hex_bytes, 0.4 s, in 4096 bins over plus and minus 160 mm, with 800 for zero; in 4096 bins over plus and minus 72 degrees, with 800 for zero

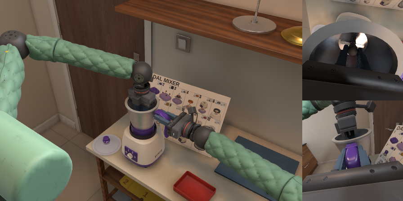R 37 751 879, -79 0 61, 61 0 79, 29. L -38 793 937, 0 100 0, 79 0 -62, 25. Base. Camera 1039, 0 61 79, 100 0 0

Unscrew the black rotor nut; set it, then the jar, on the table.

800800800800800800FEE8038047FE8008032FAFFF800800800
